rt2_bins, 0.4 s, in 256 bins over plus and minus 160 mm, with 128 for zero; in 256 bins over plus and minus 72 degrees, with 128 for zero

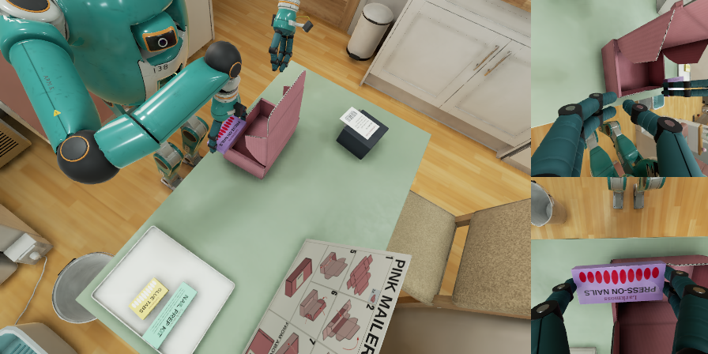R 421 -93 124, 0 0 -100, -3 100 0, 115, tips 0 -67 146, 12 65 147, -12 65 147. L 418 177 165, 24 -57 -79, -13 -82 56, 8, tips 0 13 146, 12 -12 146, -12 -12 146. Base. Camera 684 -423 717, -15 41 -90, 84 53 10

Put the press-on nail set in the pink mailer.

0 148 185 119 128 128 128 52 128 128 128 128 128 128 128 128 128 128 128 128 128 128 128 239 128 128 128 128 128 128 128 128 128 128 128 128
